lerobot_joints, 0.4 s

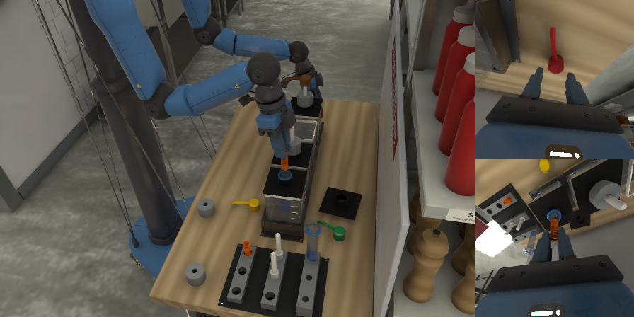R joints 6 7 113 -2 -110 9, 491 -264 258, 17 -4 -98, 26 96 0, 18. L joints 6 4 78 1 -61 -1, 523 258 55, 34 3 -94, -8 100 0, 46. Torso joints 826. Base. Camera 656 -1042 920, -26 71 -65, 96 26 -10
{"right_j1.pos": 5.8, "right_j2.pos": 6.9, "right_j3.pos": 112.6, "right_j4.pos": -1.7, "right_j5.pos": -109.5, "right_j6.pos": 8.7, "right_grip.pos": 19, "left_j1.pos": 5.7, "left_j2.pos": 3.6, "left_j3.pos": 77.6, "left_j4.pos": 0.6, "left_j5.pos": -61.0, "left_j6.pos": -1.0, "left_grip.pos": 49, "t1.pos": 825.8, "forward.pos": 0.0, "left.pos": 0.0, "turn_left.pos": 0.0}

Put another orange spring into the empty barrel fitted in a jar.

{"right_j1.pos": 5.6, "right_j2.pos": 5.2, "right_j3.pos": 109.4, "right_j4.pos": -1.8, "right_j5.pos": -104.3, "right_j6.pos": 9.0, "right_grip.pos": 7, "left_j1.pos": 5.7, "left_j2.pos": 3.6, "left_j3.pos": 77.6, "left_j4.pos": 0.5, "left_j5.pos": -61.0, "left_j6.pos": -1.0, "left_grip.pos": 49, "t1.pos": 825.8, "forward.pos": 0.1, "left.pos": 0.0, "turn_left.pos": 0.0}
